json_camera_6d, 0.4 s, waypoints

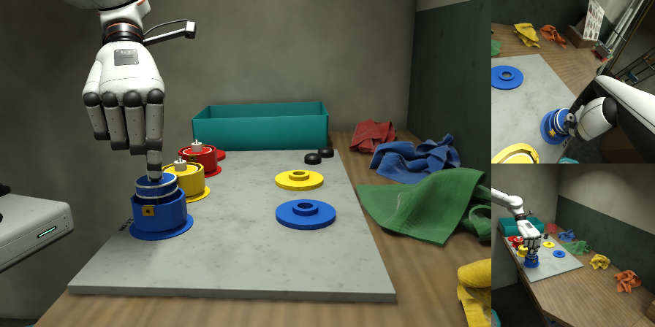R -144 4 598, 6 95 29, 24 27 -93, 8, tips 22 45 176, 23 85 178, 10 64 89, -14 60 80, -31 59 73. Base. Camera 1095, -5 -95 -30
{"arm": {"position": [-0.144, 0.004, 0.598], "rotation": [0.970, -0.124, 0.211, 0.237, 0.272, -0.932], "gripper": 0.008, "thumb": [0.022, 0.045, 0.176], "index": [0.023, 0.085, 0.178], "middle": [0.010, 0.064, 0.089], "ring": [-0.014, 0.060, 0.080], "little": [-0.031, 0.059, 0.073]}, "base": [0.000, 0.000, 0.000]}

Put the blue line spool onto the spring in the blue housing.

{"arm": {"position": [-0.142, 0.024, 0.604], "rotation": [0.970, -0.121, 0.209, 0.235, 0.285, -0.929], "gripper": 0.000, "thumb": [0.023, 0.057, 0.173], "index": [0.024, 0.073, 0.174], "middle": [0.010, 0.064, 0.089], "ring": [-0.015, 0.060, 0.080], "little": [-0.030, 0.059, 0.073]}, "base": [0.000, 0.000, 0.000]}
